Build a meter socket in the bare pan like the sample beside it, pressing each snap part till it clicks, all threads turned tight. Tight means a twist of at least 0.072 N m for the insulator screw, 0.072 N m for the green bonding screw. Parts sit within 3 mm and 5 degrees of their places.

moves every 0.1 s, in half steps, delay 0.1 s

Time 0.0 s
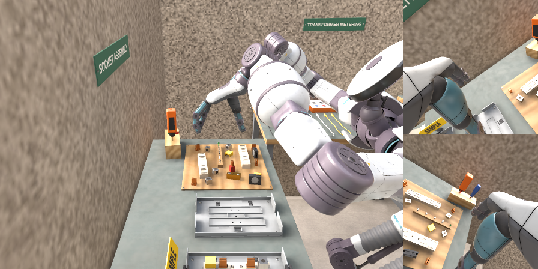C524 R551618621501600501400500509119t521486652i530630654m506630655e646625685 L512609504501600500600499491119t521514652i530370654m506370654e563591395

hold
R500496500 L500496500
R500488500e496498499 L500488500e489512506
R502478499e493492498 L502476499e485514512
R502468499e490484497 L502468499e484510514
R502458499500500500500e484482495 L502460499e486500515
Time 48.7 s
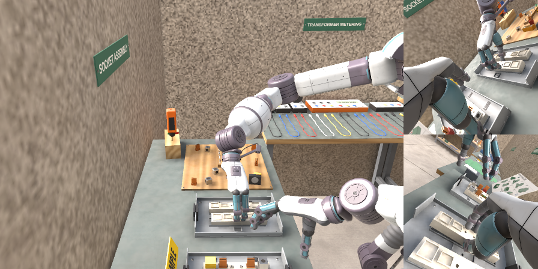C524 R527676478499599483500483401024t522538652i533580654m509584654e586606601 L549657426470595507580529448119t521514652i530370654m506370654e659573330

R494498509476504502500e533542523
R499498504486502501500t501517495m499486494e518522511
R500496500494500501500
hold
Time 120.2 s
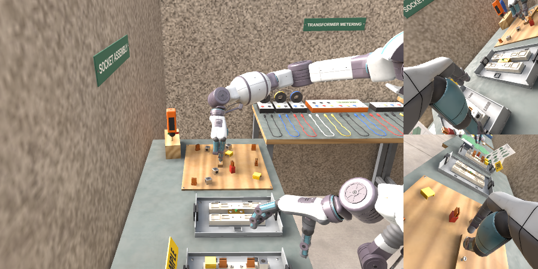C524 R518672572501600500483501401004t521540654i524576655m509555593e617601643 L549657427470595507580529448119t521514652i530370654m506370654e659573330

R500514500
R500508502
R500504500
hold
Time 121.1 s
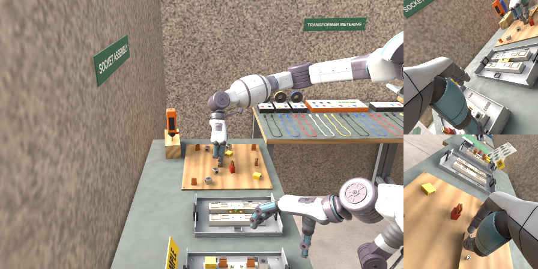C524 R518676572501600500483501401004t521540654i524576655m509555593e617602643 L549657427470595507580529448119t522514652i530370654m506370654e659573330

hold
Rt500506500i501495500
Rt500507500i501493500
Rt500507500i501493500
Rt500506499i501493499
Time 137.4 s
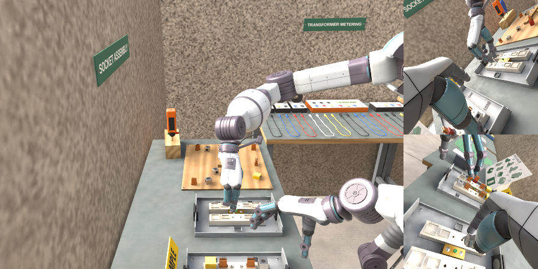C524 R522667477500600502483502401000t521546653i524573655m509555591e583602597 L549657426470595507580529448119t521514652i530370654m506370654e659573330

R500508500
hold
hold
hold
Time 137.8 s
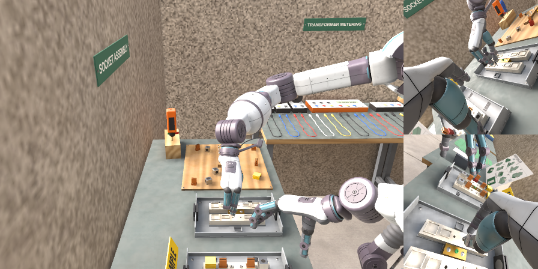C524 R522670477500600501483501401000t521546653i524573655m509555591e583604596 L549657427470595507580529448119t521514652i530370654m506370654e659573330

hold
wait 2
R496500503
R492500503
hold
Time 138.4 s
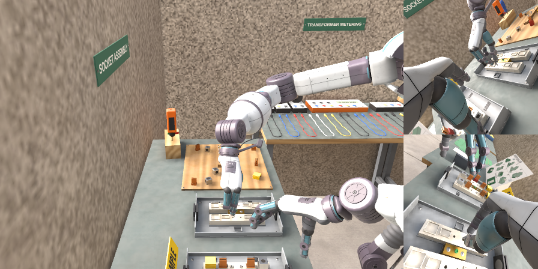C524 R521670477500600501483501401000t521546653i524573655m509555591e583604596 L549657427470595507580529448119t521514652i530370654m506370654e659573330

R498502502
R500506500
R500508500
hold
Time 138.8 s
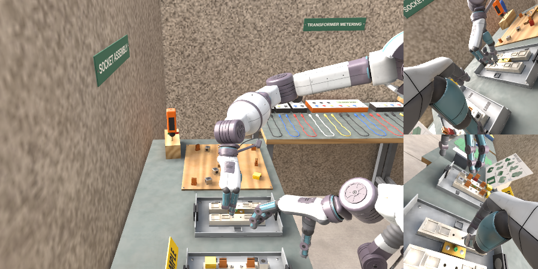C524 R521671477500600501483501401000t521546653i524573655m509555591e583604596 L549657427470595507580529448119t521514652i530370654m506370654e659573330

hold
hold
R502506502
R502512502
R504520501
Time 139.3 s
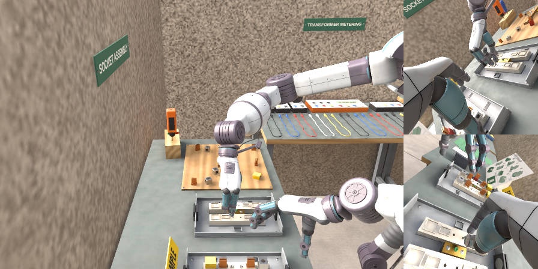C524 R521672478500600501483501401000t521546653i524573655m509555591e584605596 L549657427470595507580529448119t521514652i530370654m506370654e659573330

R504520499
R504514499
hold
hold
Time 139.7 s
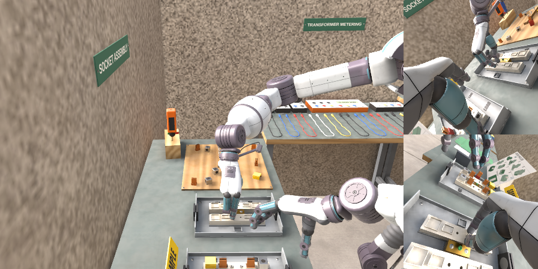C524 R522675478500600501483501401000t521546653i524573655m509555591e584607596 L549657427470595507580529448119t522514652i530370654m506370654e659573330

hold
Rt500501500i500499500
Rt500501500i500499500
Rt500499500i500501500
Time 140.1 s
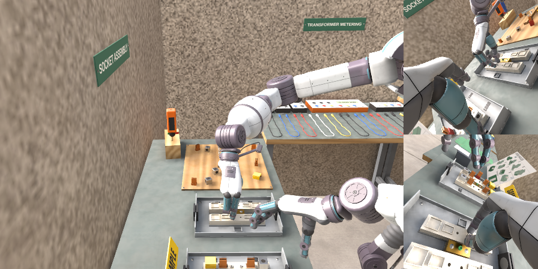C524 R522675478500600501483501401000t521546653i524573655m509555591e584607596 L549657427470595507580529448119t522514652i530370654m506370654e659573330

hold
Rt500499500
Rt500498500i500502500
Rt500496500i499503500
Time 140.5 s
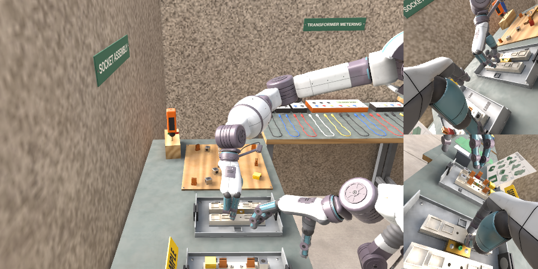C524 R522675478500600501483501401000t521545653i524574655m509555591e584607596 L549657427470595507580529448119t522514652i530370654m506370654e659573330

Rt500495500m500500501
Ri500501500m500500502
hold
hold
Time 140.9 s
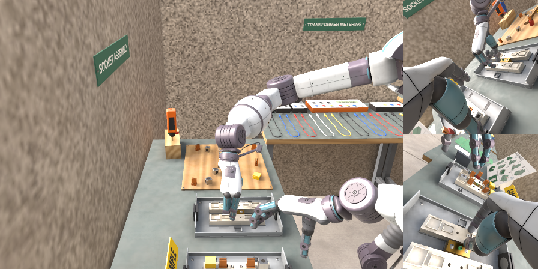C524 R522675478500600501483501401005t521540653i524577655m509555592e584607596 L549657427470595507580529448119t521514652i530370654m506370654e659573330

R500498500
R500496500
R500488500
R500478500
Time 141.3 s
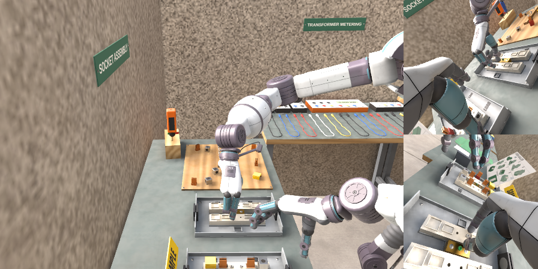C524 R522674478500600501483501401005t521540653i524577655m509555593e584606596 L549657427470595507580529448119t522514652i530370654m506370654e659573330

R500458502500504500500e494472509
R500442510500508500500
R498444545500518500500
R496462580500526500500
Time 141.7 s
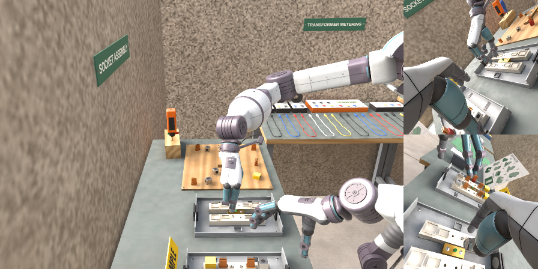C524 R522665479499600501480501402005t521540653i524577655m509555593e583602598 L549657427470595507580529448119t522514652i530370654m506370654e659573330

R495482607500532498500e541480590
R496492613500532498500e547482591
R496500614500532500500e552486588
R496502613500532500500e556492583
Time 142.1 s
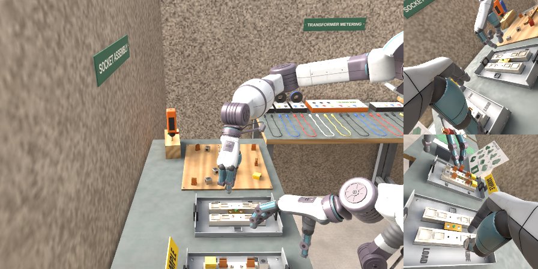C524 R521662502500600501457501410005t521540653i524577655m509555593e593597619 L549657427470595507580529448119t522514652i530370654m506370654e659573330

R494500613500534500500e557490579
R496500613500534500500e556490573
R496500614500532500500e557490569
R496500614500532500500e558490565
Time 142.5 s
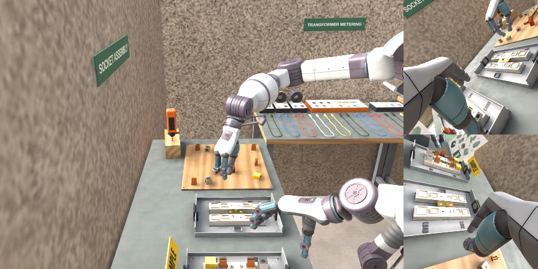C524 R521662522500600501439500421005t521540653i524577655m509555593e602596630 L549657427470595507580529448119t521514652i530370654m506370654e659573330

R494500615502532500500e559488558
R496502613502532500500e559490554
R496500611500532500500e558488551
R498504612500534498500
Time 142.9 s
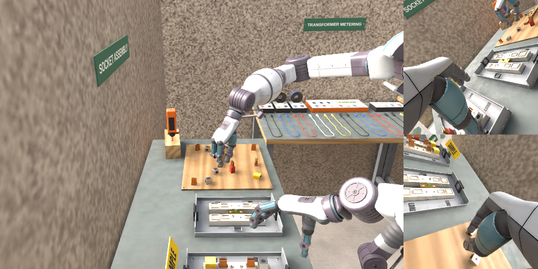C524 R520662547500600501421501438005t521540653i524577655m509555593e617593645 L549657427470595507580529448119t522514652i530370654m506370654e659573330

R494498613500534500500
R494500615502532500500
R496500613502532500500e553486537
R497502608500532500500e549486534
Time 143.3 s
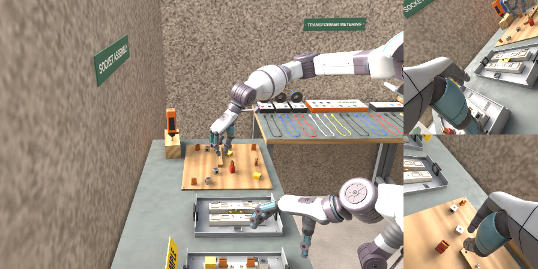C524 R519662570501600501409501458005t521540653i524577655m509555593e628591654 L549657427470595507580529448119t522514652i530370654m506370654e659573330

R496514590500528500500e539494523
R498526565502522500500e527504513
R497520537502514500500
R499514518
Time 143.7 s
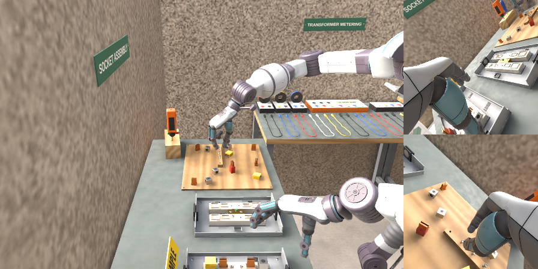C524 R518664584501600500404501472005t521540653i524577655m509555593e634591657 L549656427469595507580529448119t521514652i530370654m506370654e659572330

R499506506500502500500
hold
R500500500
hold
hold
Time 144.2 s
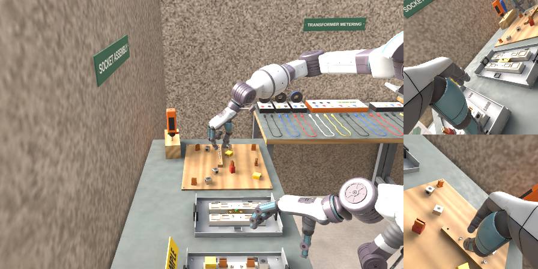C524 R518666585501600500404501474005t521540653i524576655m509555593e635591657 L549657427470595507580529448119t521514652i530370654m506370654e659573330

hold
R499516492
R496532489500500502500
R496542491
R498534498
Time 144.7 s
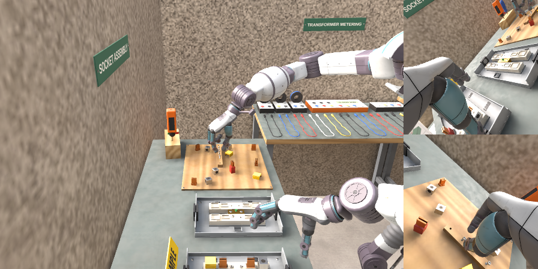C524 R518671584501600501404501474005t521540653i524576655m509555593e633594656 L549657427470595507580529448119t522514652i530370654m506370654e659573330

R500528500
R502522500
R500514500
R500506500
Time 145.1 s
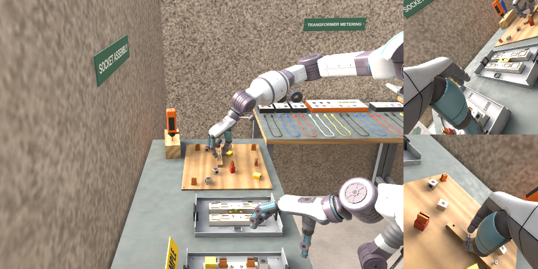C524 R518675584500600501404501474005t521540653i524576655m509555593e633596656 L549657427470595507580529448119t521514652i530370654m506370654e659573330

R500504500
hold
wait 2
Rt500505500i500495500
Rt501506500i501493500
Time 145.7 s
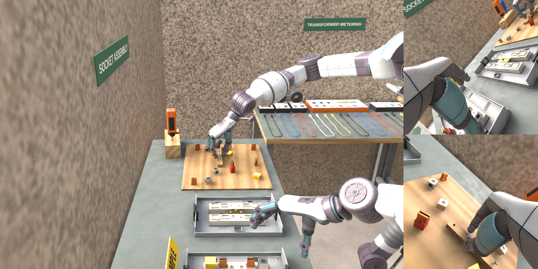C524 R518676584500600501404500474005t521540653i524576655m509555593e633596655 L549657427470595507580529448119t522514652i530370654m506370654e659573330

Rt501506500i501493500
Rt500506500i501493500
Rt500501499i500497499
Ri500497498m500500499
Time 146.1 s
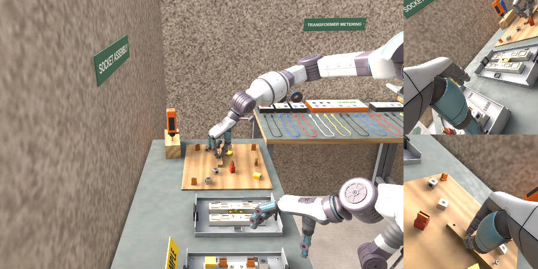C524 R518675584500600501404500474000t521545654i524571657m509555593e633596655 L549657427470595507580529448119t521514652i530370654m506370654e659573330

R500490500
R500472500m500500498
R500452488500494500500e495476505
R502440465500482500500
